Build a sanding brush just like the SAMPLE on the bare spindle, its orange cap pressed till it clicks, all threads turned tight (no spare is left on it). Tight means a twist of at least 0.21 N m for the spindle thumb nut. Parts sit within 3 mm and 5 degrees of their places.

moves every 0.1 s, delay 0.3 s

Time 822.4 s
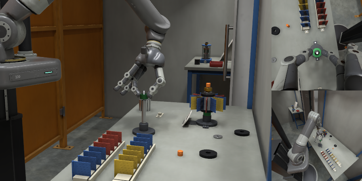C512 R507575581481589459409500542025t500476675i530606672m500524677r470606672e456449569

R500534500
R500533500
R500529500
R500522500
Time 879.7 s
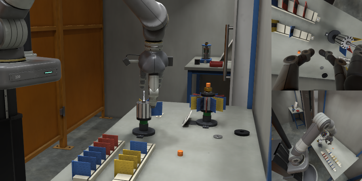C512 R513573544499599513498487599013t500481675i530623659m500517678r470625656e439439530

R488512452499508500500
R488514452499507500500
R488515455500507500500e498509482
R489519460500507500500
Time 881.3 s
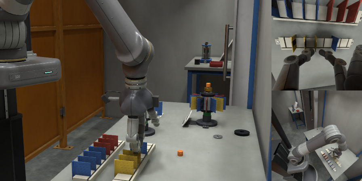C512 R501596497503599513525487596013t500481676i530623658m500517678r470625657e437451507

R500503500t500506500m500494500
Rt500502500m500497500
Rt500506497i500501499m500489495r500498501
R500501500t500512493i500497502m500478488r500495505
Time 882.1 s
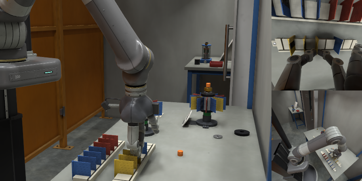C512 R501600497503599513525487596000t500489675i530618663m500510678r470621660e439454505

R500475501i500495503r500492505
R501469505i500493504r500492505
R505467518i500492504r500492505
R508469532i500493504r500492505
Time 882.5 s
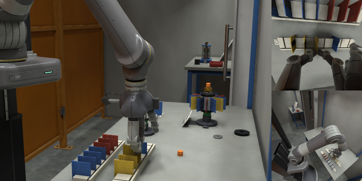C512 R501595497503599513525487596000t500489675i530609669m500509677r470612667e438452507

R512475543i500494503r500493504
R514482548i500494503r500496502
R515486551
R515487552i500497501r500498501
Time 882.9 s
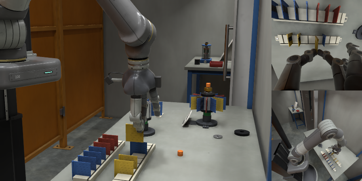C512 R503581507504599513525487596000t500489675i530601674m500509677r470601674e434443514

R514488552
R513488551
R514488551
R515488551
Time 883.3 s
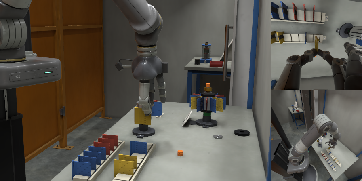C512 R510574530503599513525487596000t500489675i530595676m500509677r470598675e435438525

R515488551
R514487550
R513489547
R512492543
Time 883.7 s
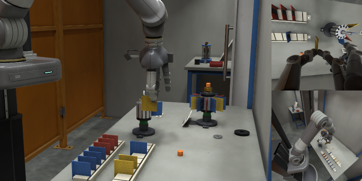C512 R516569553503599513526487596000t500489675i530595676m500509677r470597676e438437535

R509499531
R505504519e509505511
R502504508
R501501502501500500500
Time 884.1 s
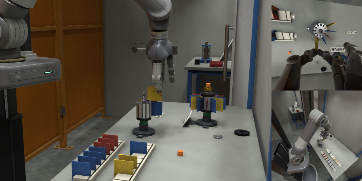C512 R522565573503599513525487596000t500489675i530595676m500509677r470597676e442437544

hold
R500500499500500500500
hold
R499500500
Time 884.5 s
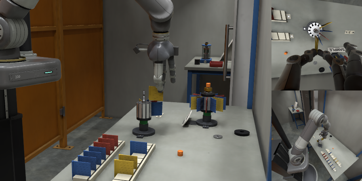C512 R522566576503599513526487596000t500489675i530595676m500509677r470597676e444438547

R500503500
R501507500
R501508500
R500506500
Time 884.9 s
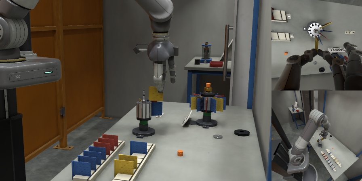C512 R522567576503599513526487596000t500489675i530595676m500509677r470597676e444438547

R499506499
R499506499
hold
hold
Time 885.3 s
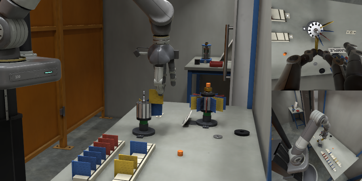C512 R523570576503599513526487596000t500489675i530595676m500509677r470597676e446440547

hold
R500509500
R500519500
R500524500
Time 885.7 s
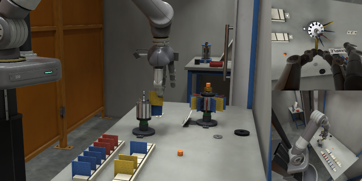C512 R522571576503599513526487596000t500489675i530595676m500509677r470597676e447440547

R500523500
R499517500
R500510501500499500500
R501504505500492500500
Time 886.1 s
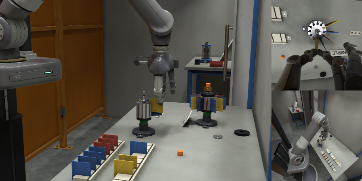C512 R523579576502599513526487596000t500489675i530595676m500509677r470597676e450443546

R502501509500485500500
R501500510500482500500
R501500510500481500500
R500500511500481500500
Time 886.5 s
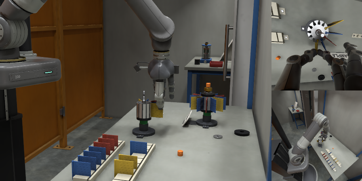C512 R523583578501599513517487598000t500489675i530595676m500509677r470597676e453447546

R499500511500481499500
R498500511500482499500
R498500510500484500500t500513494i500499500m500479490
R500500504500493501500t500504498i500499500m500493497
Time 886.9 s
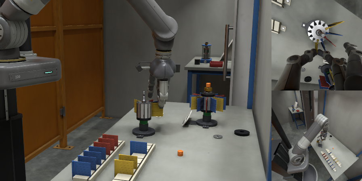C512 R523583583497599513488487598000t500489675i530595676m500509677r470597676e456449545

R501500498500503500500t500499500i500501500m500501500
R500499497500505500500t500498500i500501500m500502500
Rt500497500m500502500
Rt500496500m500503500
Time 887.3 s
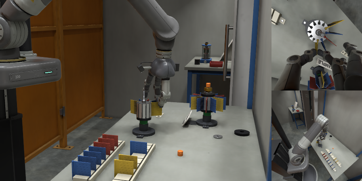C512 R523583585495599512472487595000t500489675i530594676m500510678r470597676e457451545

hold
R500500500t500497500i500509495m500503500r500509495
R500496500t500497500i500517491m500503500r500516490
R500483500500501500500t500497501i500517490m500503500r500520487
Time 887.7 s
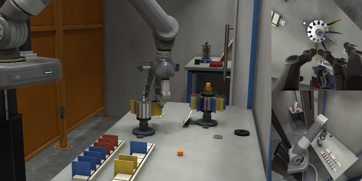C512 R523583585495599512475487596005t500485675i530595676m500513678r470597676e457450545

R498473495500502500500i500516489r500516489
R495472483500504500500i500513490r500511491
R492477470500507500500t500499500i500510492r500506495
R490487457500508500500t500499500r500503497
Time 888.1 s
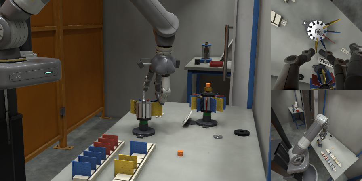C512 R523578585496599512476487596011t500482676i530612667m500517678r470615665e455449545

R487495450500509500500r500505496
R487500448500509500500
R486502448500509500500i500501499
R487503448500509500500r500501499
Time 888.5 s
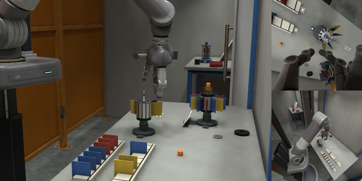C512 R519570569498599513486487598013t500481676i530623658m500517678r470622660e446441540

R486505448500509501500
R487509448500510500500
R488513449500510500500
R488520452500509500500
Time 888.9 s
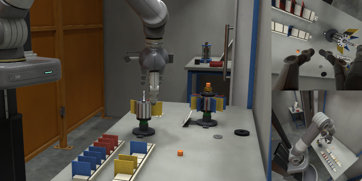C512 R513571546500599513500487599013t500481676i530624657m500517678r470625657e439438532

R489527457499509500500
R491534468499508500500e510515486
R494536479499507500500
R498530490499506500500
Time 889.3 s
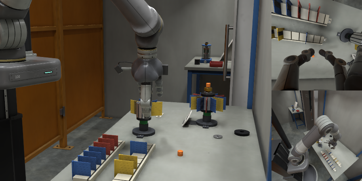C512 R508578524502599513515486598013t500481676i530624657m500517678r470625657e436440522

R500519497500504499500
R500508500
hold
R500500500499500500500
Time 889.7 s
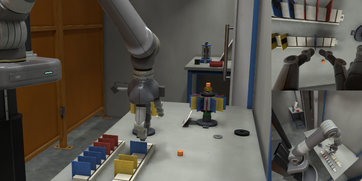C512 R506592516503599513525487596013t500481676i530624657m500517678r470625657e441447516

hold
hold
R499505500
R499511500t500504500m500496500
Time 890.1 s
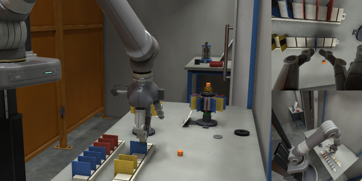C512 R506594516503599512526487596013t500481676i530624657m500517678r470625657e442448516

R500513500t500505500m500495500
R500511500t500505500m500495500
R500507500t500505500m500495500
R500503500t500505500m500495500
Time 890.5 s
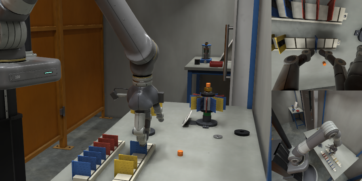C512 R506597516503599512525487596010t500482676i530624657m500516678r470625657e443450515

R500501500t500505500m500495500
Rt500503498i500499501m500494497r500499501
Rt500510495i500494505m500483491r500495504
Rt500516491i500493506m500474485r500493506
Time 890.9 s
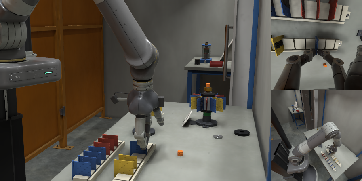C512 R506599516503599512526487596000t500487676i530624657m500511679r470625657e445452515

R500499500t500517491i500492506m500474485r500493506
R500493500t500517492i500492506m500473486r500492506
R499486500i500492506r500492506
R499481500i500492505r500492506
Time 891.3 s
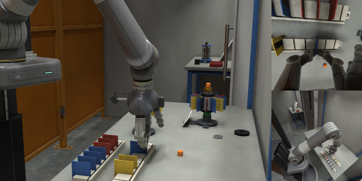C512 R506600516503599512526487596000t500489675i530619662m500509677r470619662e445452515

R501480503i500492505r500492505
R504482513t500517492i500492505
R507485524i500492505r500496502
R510484535i500492504r500495503
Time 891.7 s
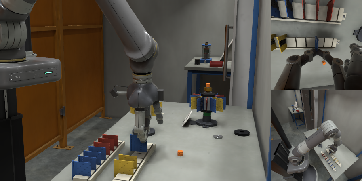C512 R506593516504599512526487596000t500489675i530609669m500509677r470610669e442448516

R512481543i500494503r500494503
R513478546i500495502
R513478547501500501500
R513478548i500497501r500496502
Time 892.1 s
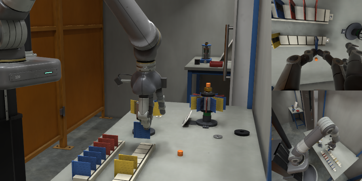C512 R509586528504599512526487596000t500489675i530599674m500509677r470603673e441444522

R513478547
R513478547
R514479547
R513481544
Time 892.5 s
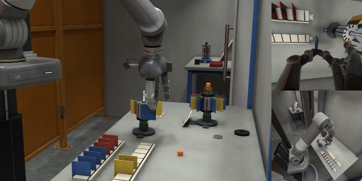C512 R515576550503599513526487596000t500489675i530595676m500509677r470598675e441440533

R511484539
R507493528
R505501517
R502503507
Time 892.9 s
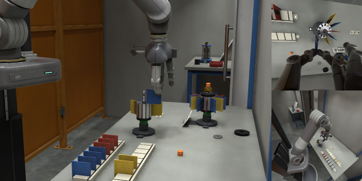C512 R520567570503599513526487596000t500489675i530594676m500509677r470596676e442438543

R501501501
hold
hold
R500504500
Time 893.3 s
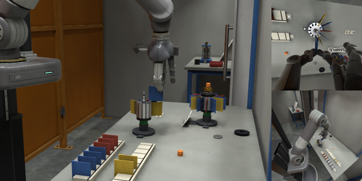C512 R522566577503599513526487596000t500489675i530594676m500509677r470596676e444439547

R500507500
R500507499
R500506499
R500506500
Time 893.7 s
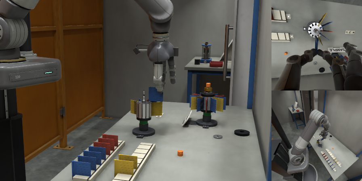C512 R522568577503599513526487596000t500489675i530594676m500509677r470596676e445439546

R500506500
hold
R500501500
hold
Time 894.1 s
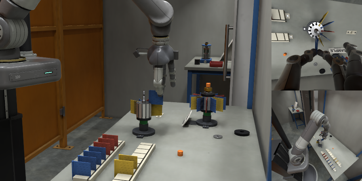C512 R522570576503599513526487596000t500489675i530594676m500509677r470596676e446440546

hold
R500509500
R500519500
R500524500
R500522500
